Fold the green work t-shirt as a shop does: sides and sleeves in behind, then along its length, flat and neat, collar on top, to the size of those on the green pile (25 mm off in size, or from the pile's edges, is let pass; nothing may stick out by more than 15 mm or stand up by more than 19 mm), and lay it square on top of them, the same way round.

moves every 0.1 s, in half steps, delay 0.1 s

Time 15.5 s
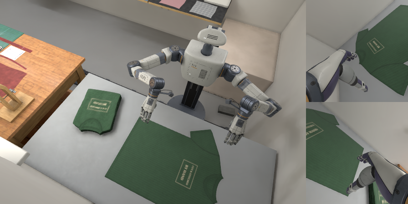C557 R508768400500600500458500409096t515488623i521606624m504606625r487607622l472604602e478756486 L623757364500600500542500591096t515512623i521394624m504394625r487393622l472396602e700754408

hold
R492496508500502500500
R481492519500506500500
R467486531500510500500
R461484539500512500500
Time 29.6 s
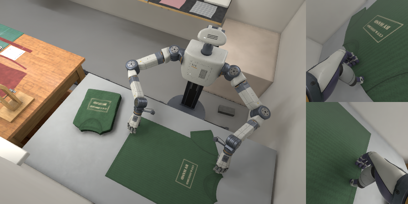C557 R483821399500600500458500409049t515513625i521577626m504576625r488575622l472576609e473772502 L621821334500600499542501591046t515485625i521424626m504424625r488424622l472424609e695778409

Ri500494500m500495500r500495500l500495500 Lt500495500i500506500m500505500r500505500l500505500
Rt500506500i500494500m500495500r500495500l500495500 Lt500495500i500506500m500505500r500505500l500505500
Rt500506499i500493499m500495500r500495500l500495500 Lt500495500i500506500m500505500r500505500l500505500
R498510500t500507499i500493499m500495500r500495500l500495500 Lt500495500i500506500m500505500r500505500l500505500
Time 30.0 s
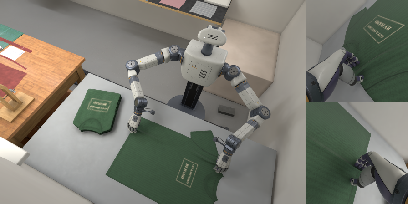C557 R483821399500600500458500409039t515516625i521571626m504570625r488569622l472570609e473772502 L620821334499600499542501591036t515481625i521430626m504430625r488430622l472430609e695778409

Rt500507500i500494500m500495500r500495500l500495500 Lt500495500i500506500m500505500r500505500l500505500
Rm500495500r500495500l500495500 Lt500494500i500506500m500505500r500505500l500505500
Rt500505500i500496500m500495500r500495500l500495500 Lt500494500i500507500m500505500r500505500l500505500
Rt500507500i500494500m500495500r500495500l500495500 Lt500494500i500507500m500505500r500505500l500505500
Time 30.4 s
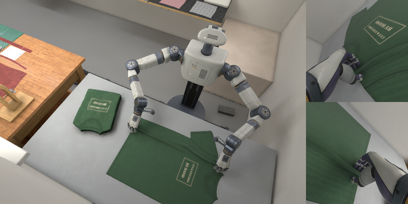C557 R483821399500600500458500409027t515522625i521565626m504564625r488563622l472564609e473772502 L621821334499600499542501591025t515476625i521436626m504436625r488436622l472436609e695778409

Rt500507500i500494500m500495500r500494500l500495500 Lt500494500i500507500m500505500r500505500l500505500
Rt500507500i500494500m500495500r500494500l500495500 Lt500494499i500508499m500505500r500505500l500505500
Rt500507499i500494499m500495500r500494500l500495500 Lt500493499i500508499m500505500r500505500l501505500
Rt500508499i500494499m500495500r500494500l500495500 Lt500494500i500507499m500505500r500505500l501505500
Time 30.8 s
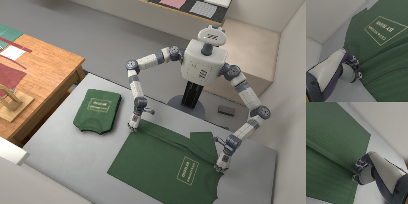C557 R483821399500600500458500409015t515528625i521558626m504558625r488556622l472557609e473772502 L620821334499600499542501591012t515469625i521444626m504442625r488443622l472443609e695778409

Ri500494500m500495500r500494500l500495500 Li499506499m500505500r500506500l500505500
R500508500t500505500m500495500r500494500l500495500 Lt499494500i499506499m500505500r500506500l500505500
Rt500505500i500495500m500495500r500495499l501495500 Lt499493500i500506499m500505500r500506500l500505500
Rt500505500i500494499m500495500 Lt500497499m500506499r500505499
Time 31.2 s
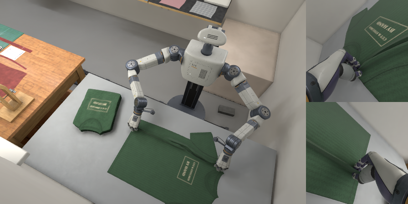C557 R483821399500600500458500409003t515534625i521553626m504552625r488549622l472551609e473772502 L620821334499600499542501591004t515466625i521448626m504447626r488449622l472449609e695778409

R500510498t500507500m500495500 Lm500506499
Rt500505499i500496499m500499499 Lt501482495i498509497m500505498
Rt502518494i499489496m500495497 Lt503466487i497516493m501507496
Rt504533486i497481492m501491495 Lt505453476i497523488m501511493
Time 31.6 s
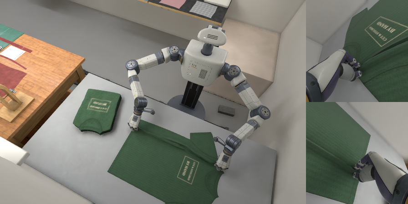C557 R483821399500600500458500409001t515535626i522551626m504550626r488547621l473549609e473772502 L620821334500600499542501591002t515467626i521450626m504450626r487453621l472451609e695778409

Rt506544475i496475487m501486493 L502510498t506454475i496525487
L500510498
hold
Lt506454474i496526486m503512493
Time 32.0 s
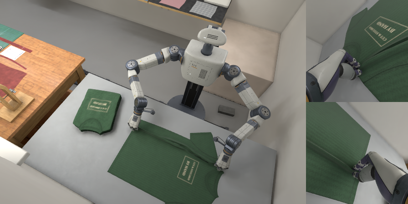C557 R483821399500600500458500409000t515537625i522550626m506549626r488547621l473549609e473772502 L620821334500600500542501591000t516464625i522449626m502450625r488453621l472451609e695778409

hold
Lm502513493
hold
hold
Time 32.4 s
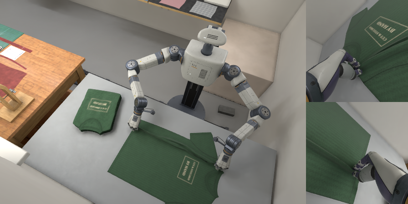C557 R483821399500600500458500409000t515537625i522550626m506549626r488547621l473549609e473772502 L621821334500600500542501591000t516464625i522448626m505449626r488453621l472451609e695778409

hold
hold
hold
hold
hold
hold
L502512498
hold
L502510498
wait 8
R498496496 L500498494
R496484492 L500486490
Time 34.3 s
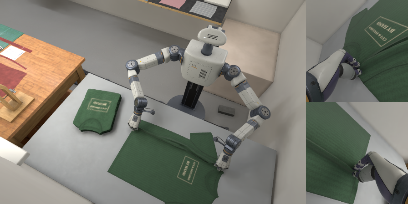C557 R483821399500600500458500409000t515537625i522550626m506549626r488547621l473549609e473771502 L620821334500600500542501591000t516464625i522448626m502450625r488454621l472451609e695777409

R494470488 L498470488
R494458488 L496458488
R492450490 L496450488i496527486
R492448488 L496450486
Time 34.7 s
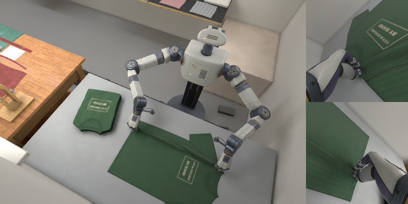C557 R482815397500600500458500409000t515537625i522550626m506549626r488547621l473549609e473769500 L620815332500600500542500591000t516464625i522448626m502450625r488453621l472451609e693775407

R492446484 L494448484
R494446484 L494446484
R492446486 L496446484
R492448488 L496446486
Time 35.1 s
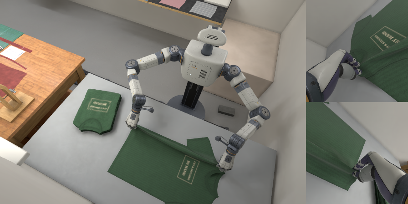C557 R480804394500600500458500409000t515537625i522550626m506549626r488547621l473549609e473765497 L619804329500600500542500591000t516464625i522448626m502450625r488453621l472451609e690772404

R492452488e504476484 L496452486
R494456488e504476486 L498456488
R494462490e504478486 L498462488
R496468492 L498468492
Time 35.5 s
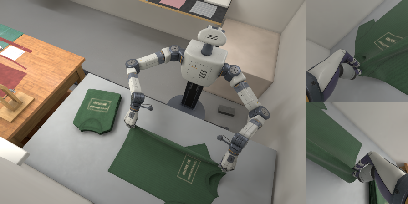C557 R479794392500600500458500409000t515537625i522550626m506549626r488547621l473549609e474760494 L618794326500600500542500591000t516464625i522448626m502450625r488453621l472451609e687768402

R496482496 L498480494
R498492498
hold
hold
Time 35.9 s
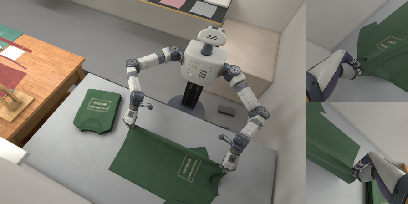C557 R478791391500600500458500409000t515537625i522550626m506549626r488547621l473549609e474759493 L617791325500600500542500591000t516464625i522448626m502450625r488453621l472451609e685767402

hold
hold
hold
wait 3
R498488496 L498490496
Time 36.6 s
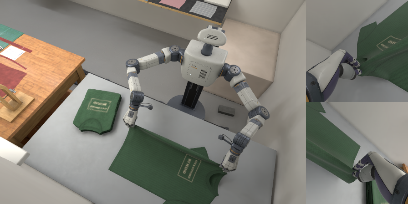C557 R478791391500600500458500409000t515537625i522550626m506549626r488547621l473549609e474759493 L618791325500600500542500591000t516464625i522448626m502450625r488453621l472451609e686767402

R496478492 L496478492
R496468488 L494468488
R494464486 L494464488
R494458484 L494458486e480470489
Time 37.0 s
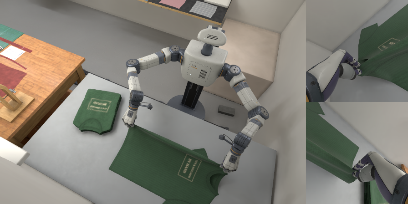C557 R477785389500600500458500409000t515537625i522550626m506549626r488547621l473549609e475757491 L616785323500600500542500591000t516464625i522448626m502450625r488453621l472451609e682765400

R492456484 L494456484
R492452484 L493452482
R491452482 L491452482
R491452482 L491450482500500498500
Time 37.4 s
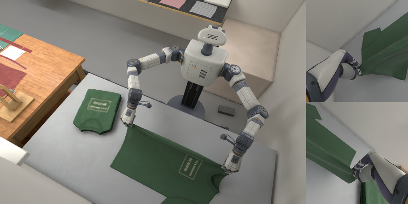C557 R475776385500600500458500409000t515537625i522550626m506549626r488547621l473549609e478752486 L615776320500600500542500591000t516464625i522448626m502450625r488453621l472451609e677759398

R491452482 L491452482
R491452482 L491452482
R491454482 L491454482
R492456484 L494456484
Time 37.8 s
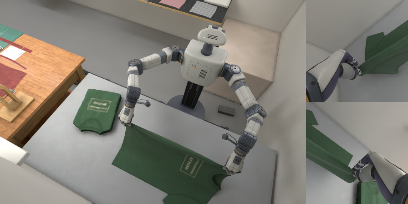C557 R474766381500600501458501409000t515537625i522550626m506549626r488547621l473549609e481747481 L613766316501600500542500591000t516464625i522448626m502450625r488453621l472451609e670753396

R494460486 L494460486
R496466488 L496466488
R496474490 L496472490
R496484494 L498484494
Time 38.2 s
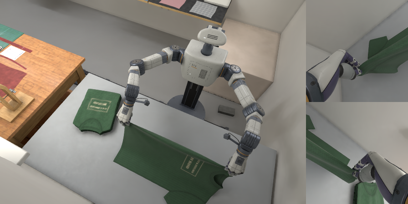C557 R473759379500600500458500409000t515537625i522550626m506549626r488547621l473549609e484743477 L612759314501600500542500591000t516464625i522448626m502450625r488453621l472451609e665747396

R498494498
L500500500
hold
hold
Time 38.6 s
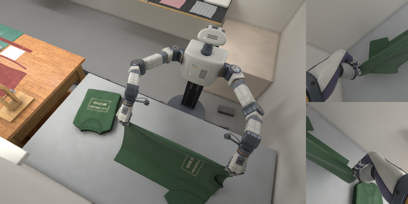C557 R472758379500600500458500409000t515537625i522550626m506549626r488547621l473549609e485743477 L612759313501600500542500591000t516464625i522448626m502450625r488453621l472451609e664747396

hold
hold
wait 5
R500510504498500502500 L502510502500502502500
R502520508496500502500 L504520506498502502500
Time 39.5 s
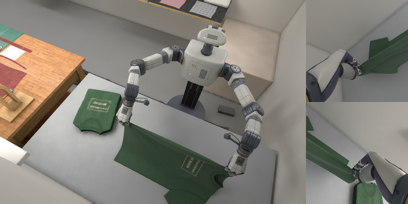C557 R473759379499600500458500409000t515537625i522550626m506549626r488547621l473549609e484743477 L612759313500600500543500590000t516464625i522448626m502450625r488453621l472451609e664747396

R504528510 L506528510
R504528510496500500500e483514523 L506528512498500502500
R506532512 L506532512498500502500
R504532514498500500500 L508534512
